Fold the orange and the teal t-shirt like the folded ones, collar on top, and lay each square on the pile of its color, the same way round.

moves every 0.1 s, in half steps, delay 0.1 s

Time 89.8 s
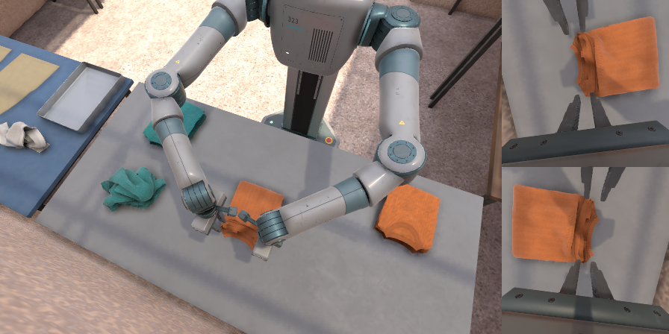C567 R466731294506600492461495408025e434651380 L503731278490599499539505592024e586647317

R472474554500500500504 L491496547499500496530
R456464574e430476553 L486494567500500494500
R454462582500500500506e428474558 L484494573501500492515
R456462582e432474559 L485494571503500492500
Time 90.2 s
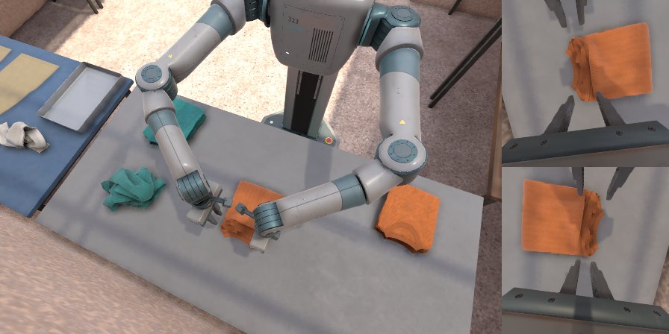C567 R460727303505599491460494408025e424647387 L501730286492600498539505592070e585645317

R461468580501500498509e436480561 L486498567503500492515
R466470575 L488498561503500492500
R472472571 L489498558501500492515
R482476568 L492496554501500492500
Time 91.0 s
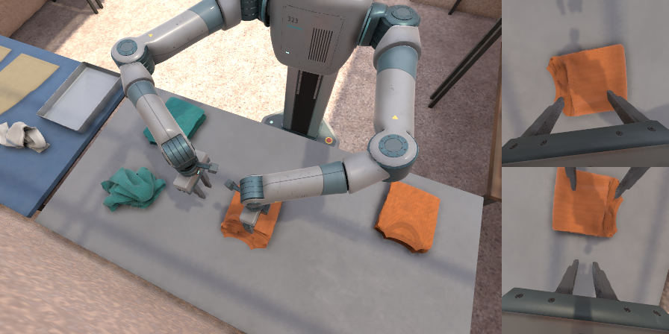C567 R453720324506599491460494408035e408642404 L498731303500600499539501592111e580643318

R507490549 L496538539500500500505
R507492549 L498542531e484522503
R508492547 L498542525
R508492545 L501538515
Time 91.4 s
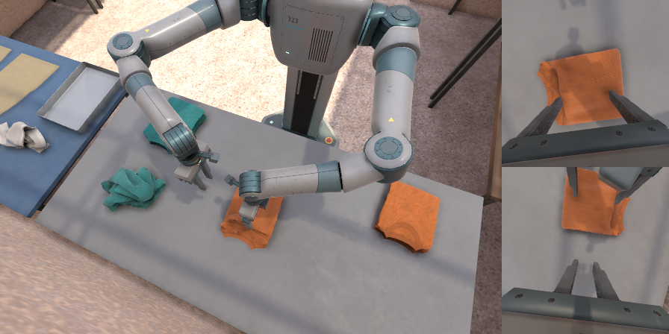C567 R453719331506599491460494408037e405642409 L497738309500600499539501592116e579646318

R511492544 L501534509
R511494542499500502500e486490523 L503528505
R511494542 L501522503
R512494540 L502518501
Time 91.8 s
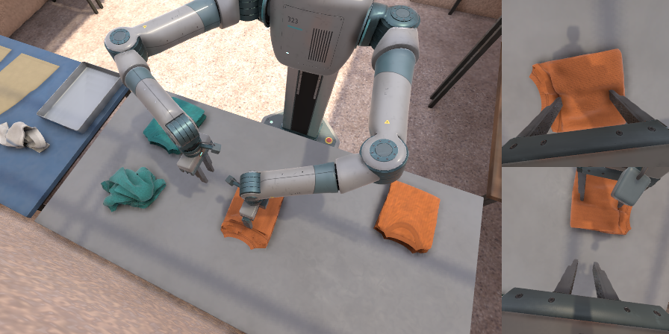C567 R455718338505599490460493408037e402641413 L497743310500600499539501592116e578649318

R510494539 L502516501
R513496536 L502512501
R512498534500500500500 L502510501
R511498525
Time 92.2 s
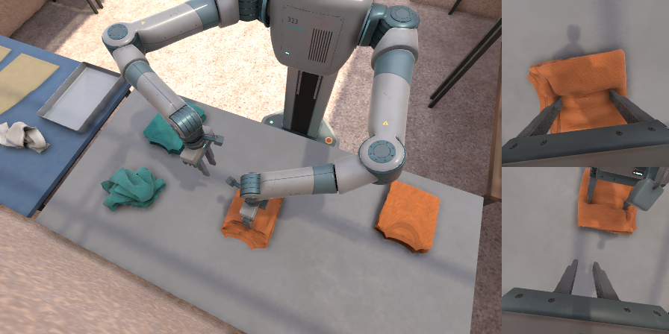C567 R456718343505599490461493408037e401640416 L497744309499600499539501592115e578651318

L504506501503500499500
hold
hold
hold
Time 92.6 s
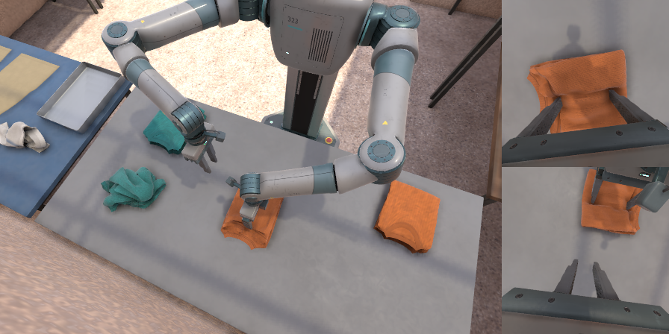C567 R457718345505599490460493408037e400640417 L497745309500600499539501592115e578651318

hold
hold
R503498499
R503498497
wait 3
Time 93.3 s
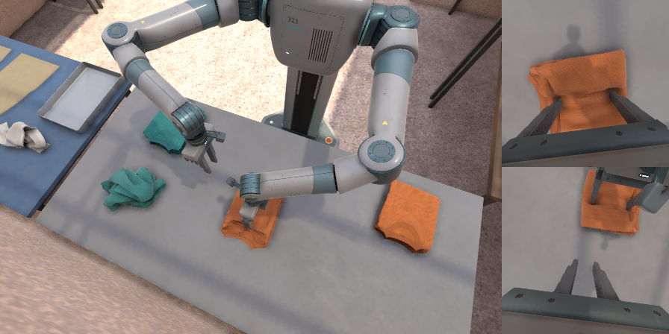C567 R457718345505599490460493408037e400640417 L497745309500600499539501592115e578651318

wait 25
L503504503503494499500
L503502503502488501500
L503502503502476501500
L505504504502468501500
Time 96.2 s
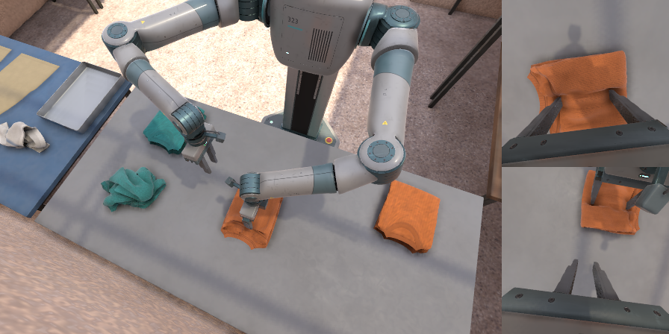C567 R457718345505599490460493408037e400640417 L496744309499600499534501594115e578651318

L505504504503462499500
L505504504503458499500e495502503
L504504506503458499500
L504502506503456499500
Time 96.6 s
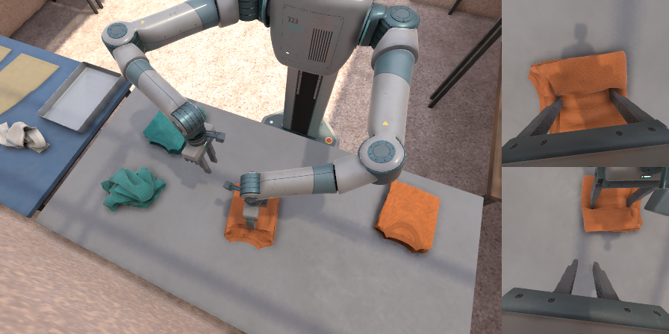C567 R457718345505599490460493408037e400640417 L496744310499600499514501599116e578650318

L504504506503456499500
L504504506503456499500
L504504506502458501500
L504504506502458501500
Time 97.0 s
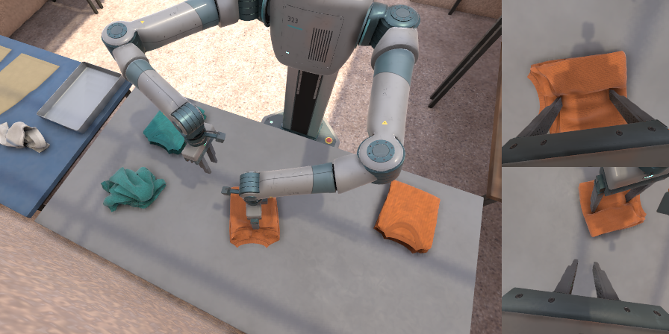C567 R457718345505599490460493408037e400640417 L496744310500600499491501600116e577650319

L504504506502456501500
L504504506503456499500e495502503
L504504506503456499500
L503502505504458501500
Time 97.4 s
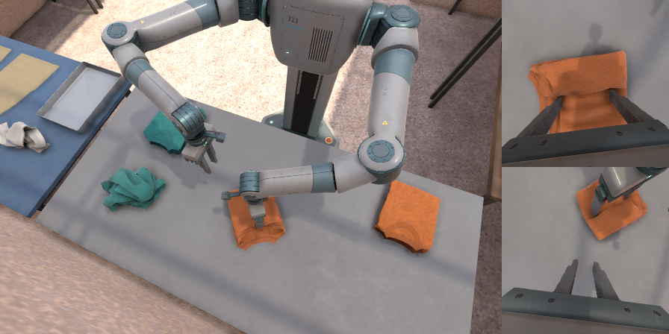C567 R457718345505599490460493408037e400640417 L496744311500600498469501595116e577650319

L505504504504470501500
L505504504
L505504504502492501500
hold
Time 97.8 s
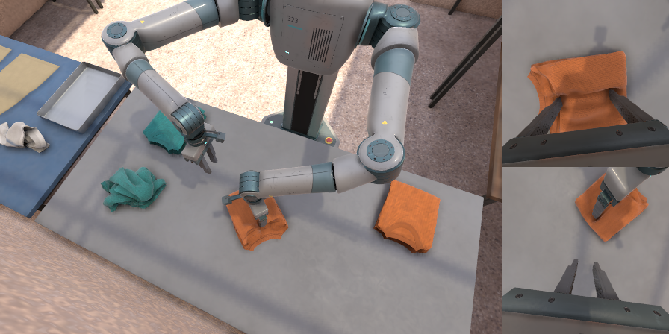C567 R457718345505599490460493408037e400640417 L496744311500600499457501590116e577650319

hold
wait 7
L505504504502496501500
L505504504502486501500
L505504504502474501500
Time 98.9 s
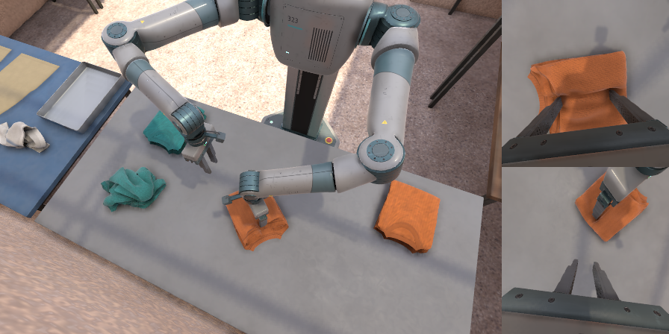C567 R457718345505599490460493408037e400640417 L496744311500600498456501590116e577650319

L505504504504464501500
L504504506504460501500
L503504505504458501500
L503504505502456501500e497504501
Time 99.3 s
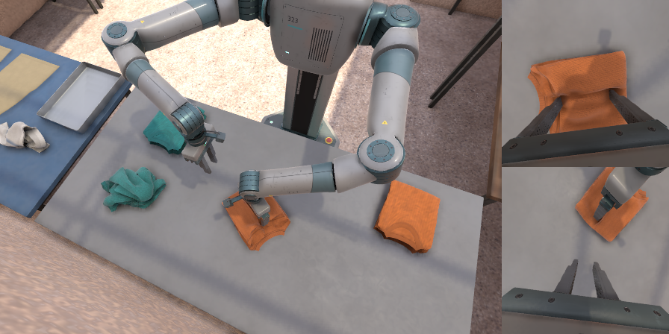C567 R457718345505599490460493408037e400640417 L496744311500600499441501581116e577650319

L503504505502456501500
L502504507502456501500
L504504508504456501500
L504504508504458501500
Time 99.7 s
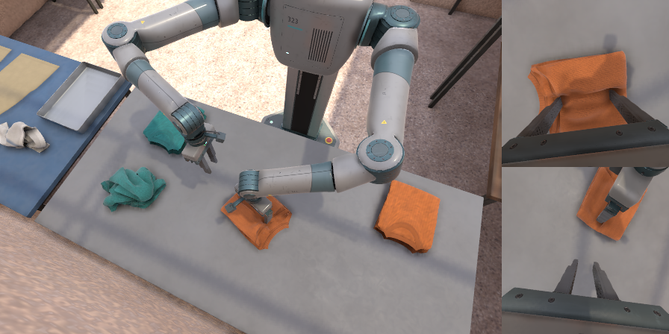C567 R457718345505599490460493408037e400640417 L496744311500600499424501565116e577650319

L504504508502458501500
L504504506502456501500
L503504505501456503500e496502501
L503504505501456503500
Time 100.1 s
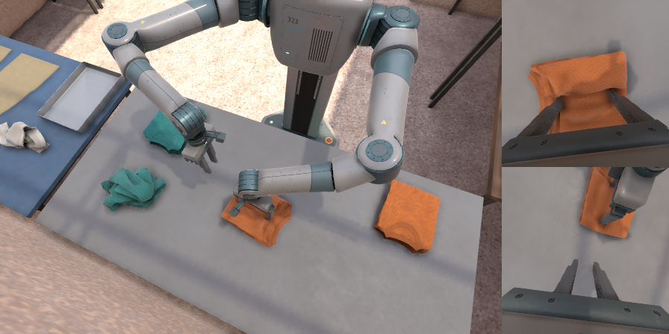C567 R457718345505599490460493408037e400640417 L496744312501600499411501546115e576650319

L502504507501458503500
L502504507501458503500
L502504507501458503500
L502504507501458503500
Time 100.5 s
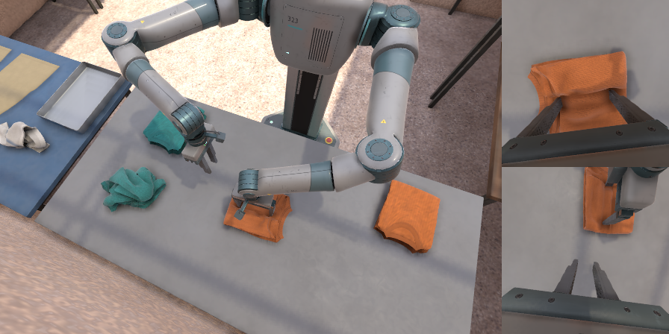C567 R457718345505599490460493408037e400640417 L496744312501600499403501525116e576649319

L503504505501468503500
hold
hold
hold
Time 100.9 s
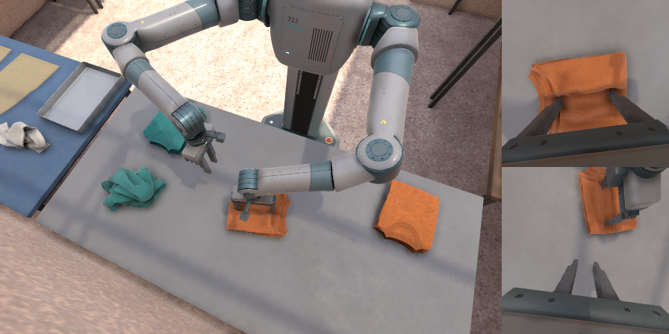C567 R457718345505599490460493408037e400640417 L496744313501600499400501510115e576650319

hold
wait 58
L503504505501486503500
L503504505501474503500
L502504507501464503500
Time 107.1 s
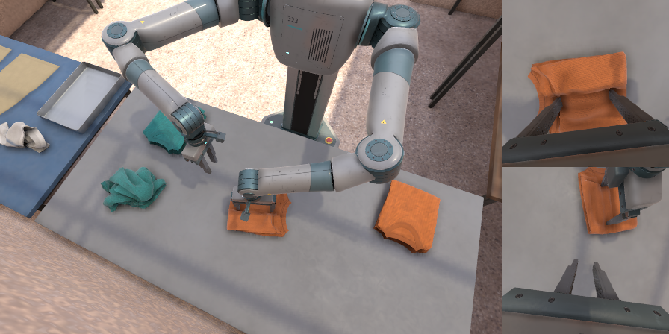C567 R457718345505599490460493408037e400640417 L496744313501600499400501506116e576650319

L502504507501458503500
L502504507501456503500e496500501
L503504505501456503500
L501504504499456502500
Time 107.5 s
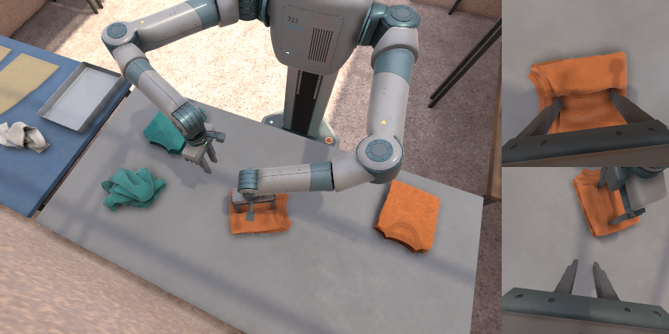C567 R457718345505599490460493408037e400640417 L496744313501600500401501485115e576649319

L501504504499456502500
L500504506499456502500
L500504506501456503500
L500504506501458503500
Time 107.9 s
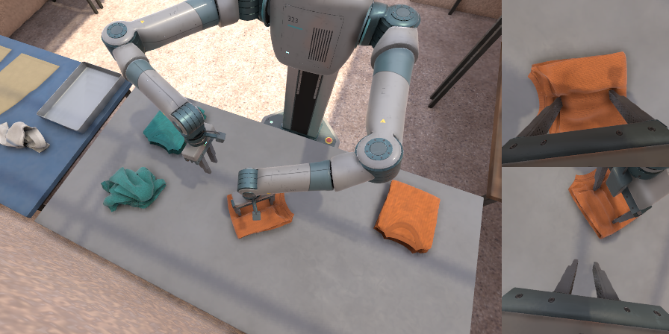C567 R457718345505599490460493408037e400640417 L496744314501600500407501462115e576649319

L502504507499458502500
L503504505499456502500
L502504507499456504500
L501504504499456504500
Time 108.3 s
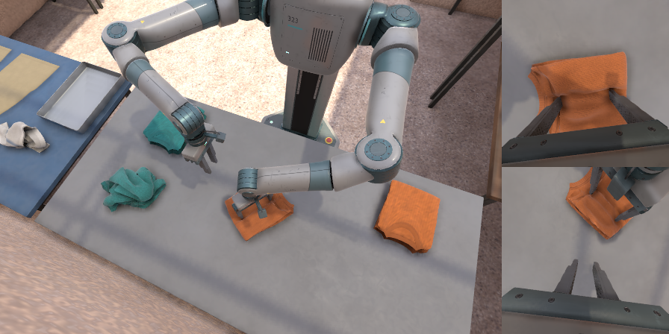C567 R457718345505599490460493408037e400640417 L496744314501600500418501442115e576650319

L501504504499456502500
L501504504499456502500e496504501
L501504504499456502500
L501504504499456502500
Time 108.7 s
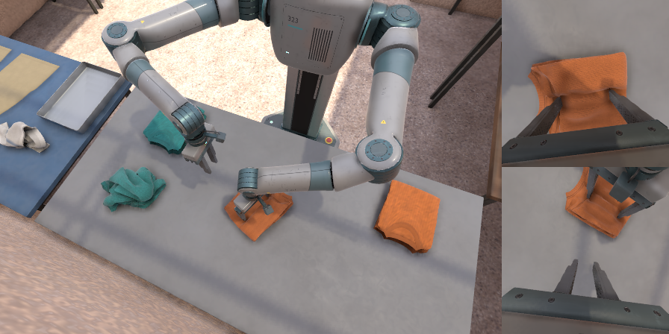C567 R457718345505599490460493408037e400640417 L496744315501600500434501425115e576650319

R502498501 L500504506499456502500
L501504504497456501500
L501504504497458501500
L501504504497470501500
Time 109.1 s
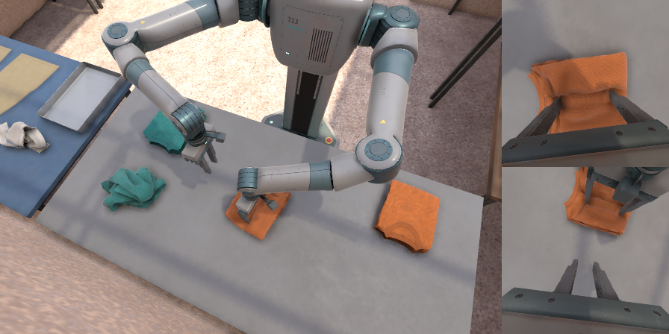C567 R457718345505599490460493408037e400640417 L496744315501600501453501412115e576650319

hold
hold
hold
hold
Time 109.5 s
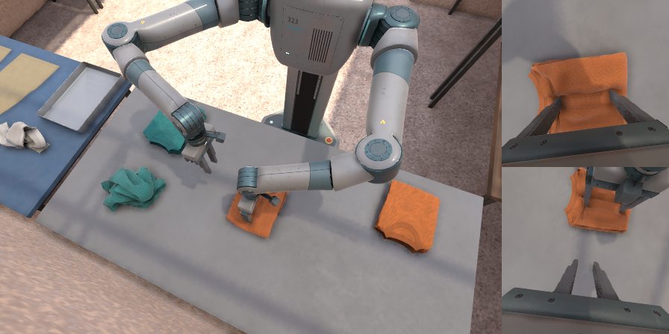C567 R457718345505599490460493408037e400640417 L495744315501600501462501408115e576650319

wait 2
L502486501e500488500
L502470501497498501497
L502456501
L502450501499498502495
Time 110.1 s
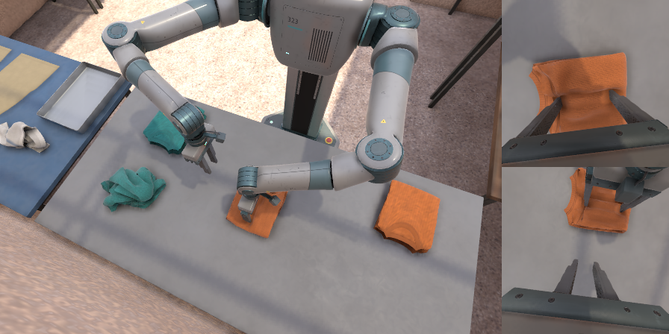C567 R457718345505599490460493408037e400640417 L495742315500600500462500407116e576647319

L503450503
L504456501500506500500
L506460502500530500494
L508466503500558500487e504482499
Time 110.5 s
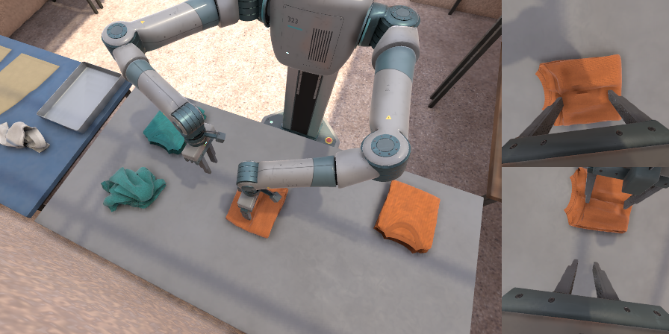C567 R457718345505599490460493408037e400640417 L495735315500600500461500408105e578643318

L515468505500580500500
L521472507500592500493
L529472508500594500500
L535474509500596500493
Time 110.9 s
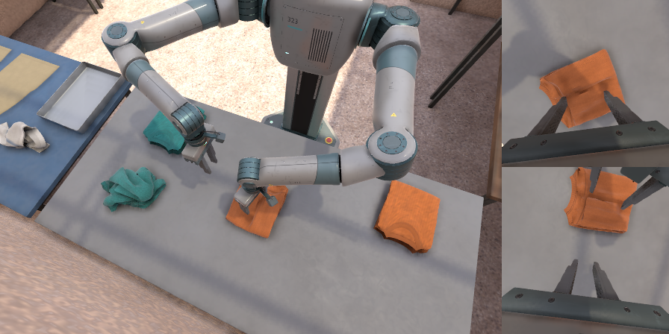C567 R457718345505599490460493408037e400640417 L497730316500600500427500432091e581640318

L539476511500596500500e536488493
L540478513500596500493e534484494
L542480514500596500500
L542484514501596498493
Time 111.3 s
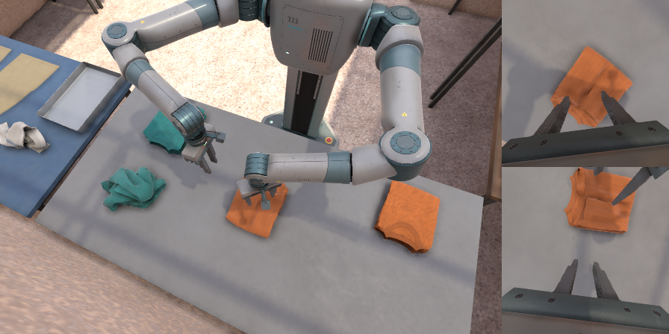C567 R457718345505599490460493408037e400640417 L503727318499600500403499477077e587638317

L542486514501596498500
L539490515500596500495
L537494515498596499500e533496496
L535498516494596500495
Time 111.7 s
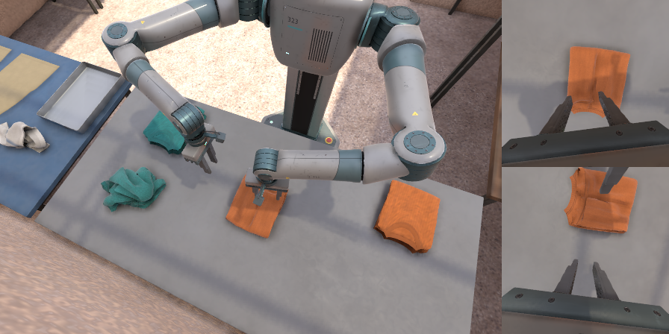C567 R457718345505599490460493408037e400640417 L509725320499600500404500529065e593638316

L535500516492596499500
L532500517491596501494
L532502517491596501500
L532502519493594502495e532500498
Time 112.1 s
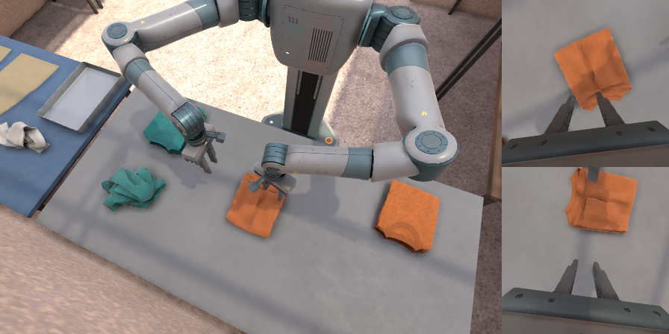C567 R457718345505599490460493408037e400640417 L514725322498600496432502574054e598637315

L534504520491594501500e534498499
L534506520491594501495e536496499
L533508521491596501500
L533510521491596501494
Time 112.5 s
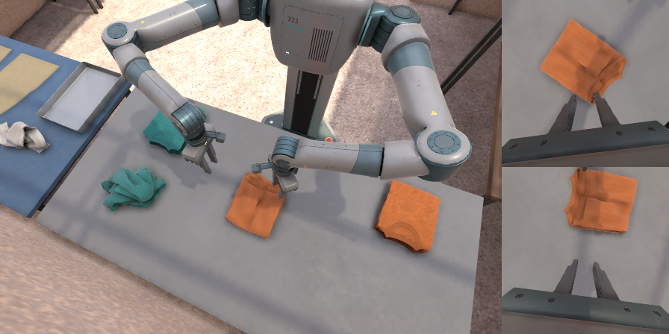C567 R457718345505599490460493408037e400640417 L519726325494600493477505597044e604636315

L532512523491596501500
L530514523493590502500
L523510518496566501500
hold
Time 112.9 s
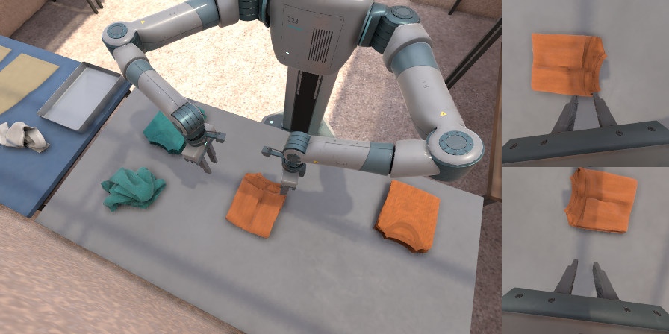C567 R457718345505599490460493408037e400640417 L524728328490599493528510596038e611637315

L507502504
hold
hold
hold
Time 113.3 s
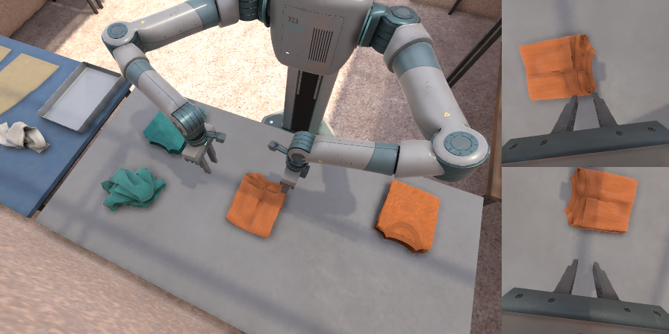C567 R457718345505599490460493408037e400640417 L525729329489599493538510592038e612638315

hold
L501498503
R518504502500494500500 L503498503498506499500
R543514504497486501500 L505500504498518499500
R568524504497476503500 L507504504498528499500e502494501
R580528506497472503500 L507506504497534501500e504498501
